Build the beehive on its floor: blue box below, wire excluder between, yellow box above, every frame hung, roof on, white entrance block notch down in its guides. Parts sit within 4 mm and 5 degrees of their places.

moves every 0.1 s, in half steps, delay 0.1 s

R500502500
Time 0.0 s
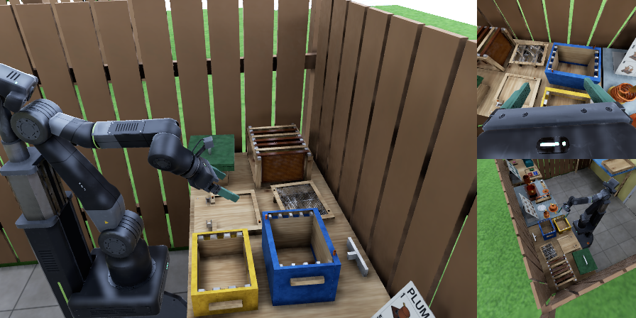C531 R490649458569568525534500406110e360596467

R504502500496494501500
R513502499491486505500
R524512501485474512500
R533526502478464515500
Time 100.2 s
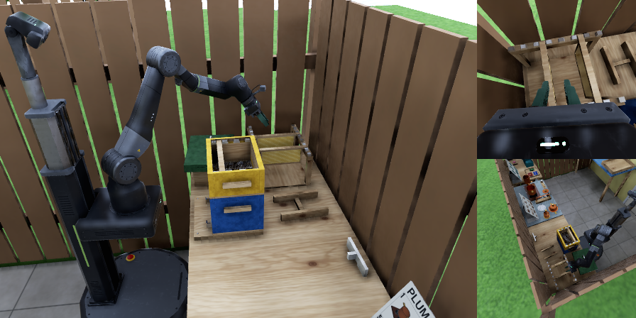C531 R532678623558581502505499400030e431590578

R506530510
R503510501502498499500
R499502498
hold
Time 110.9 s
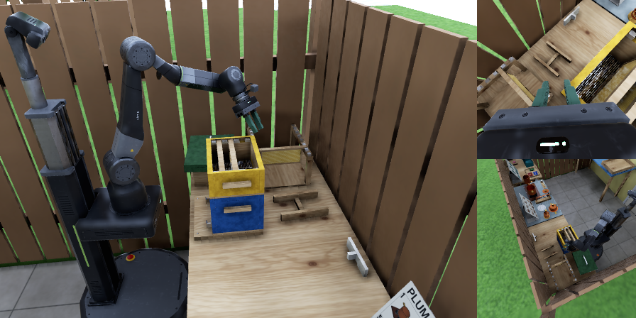C531 R520655566548583471451498413030e414574553

R559524587504440500500
R556540584503442501500
R549560578502446499500
R537580559502460499500
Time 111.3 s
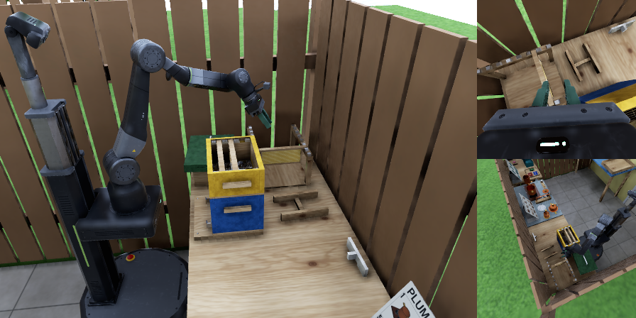C531 R533662585555583495492499400030e423578558

R522592536502474499500
R511582517503486501500
R502562506
R500532500
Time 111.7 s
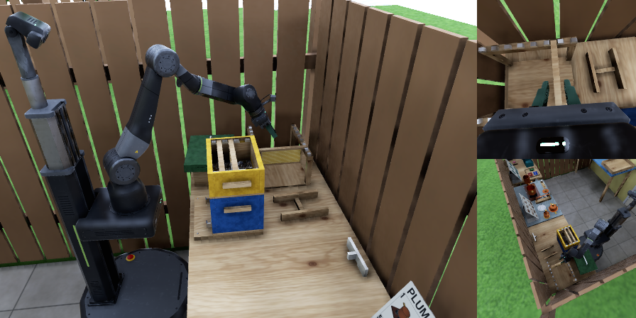C531 R537679593554584505509500400030e432584563

R498512501
hold
hold
R510520498
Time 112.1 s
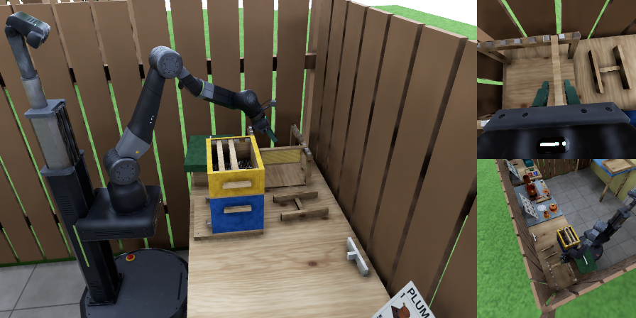C531 R537682593554584506509500400030e432584563

R523542500
R530554501
R530550501499498498500
R525542499
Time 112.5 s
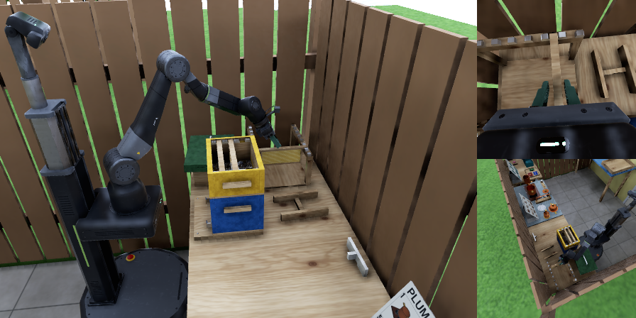C531 R543692593555584506510500401030e440590566

R519532499
R511518500
hold
hold
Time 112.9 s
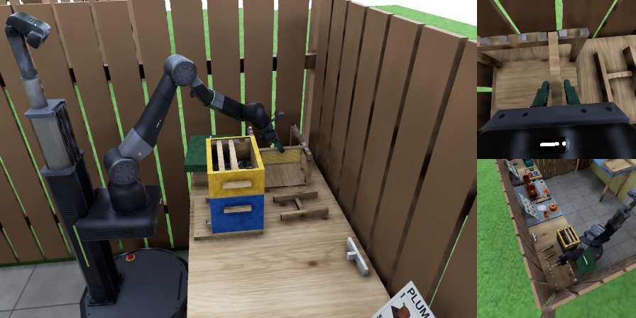C531 R546696593555583506510500401030e444593568

R497500499500500500470
hold
hold
hold
hold
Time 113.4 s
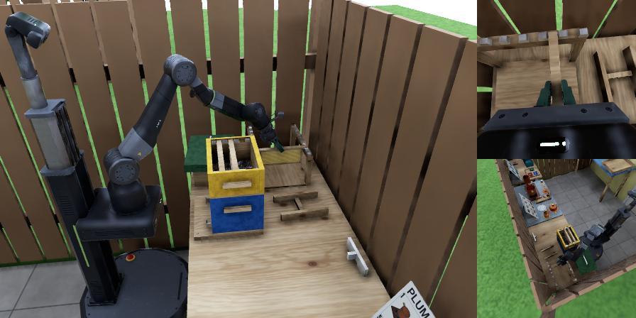C531 R546696593555583506510500401019e444593568

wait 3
R498470501
R498438501
R497410499
R497398497500502500500
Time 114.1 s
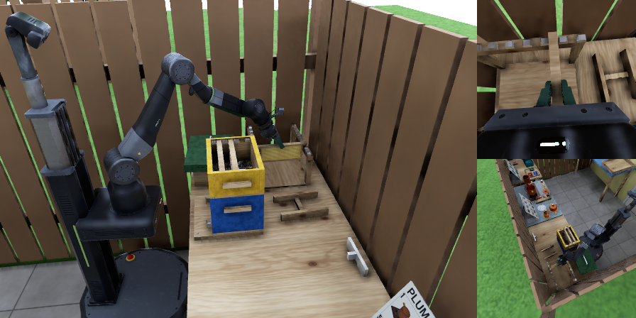C531 R546687594555584506510500401019e439589565

R492392490500506500500
R488396481500512500500
R481402467500522500500
R474410454500530500500
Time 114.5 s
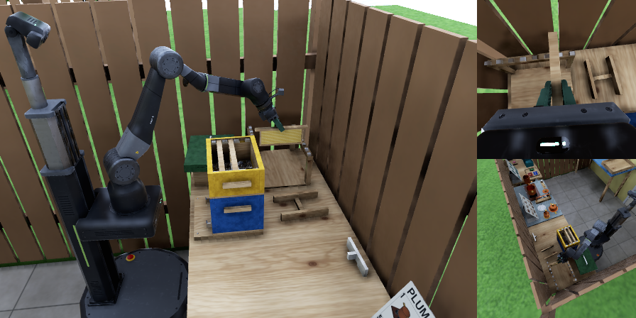C531 R544664591555583502503500400019e429582560

R470426449500534500500
R467444446500536500500
R467458446500536500500
R466466445498536501500
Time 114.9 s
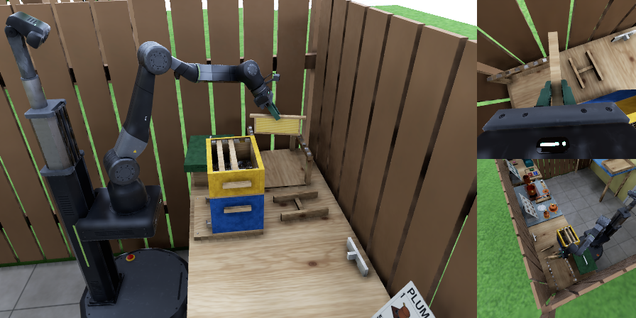C531 R537648579554584488478501403019e422577556

R466474445498536501500
R465478447500536500500
R465480447500536500500
R465480447500536500500
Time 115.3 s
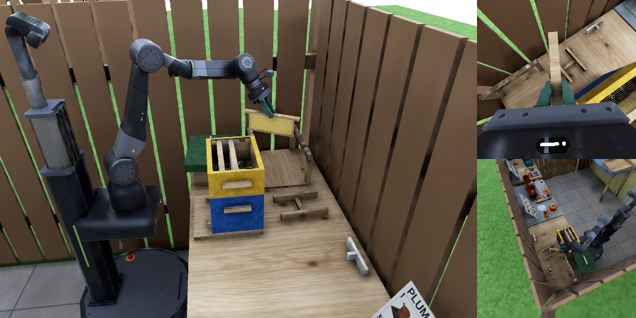C531 R530642568548584474452501412019e417575552

R465482447500536500500
R465482447498536501500
R465482447498536501500
R463480448500536500500
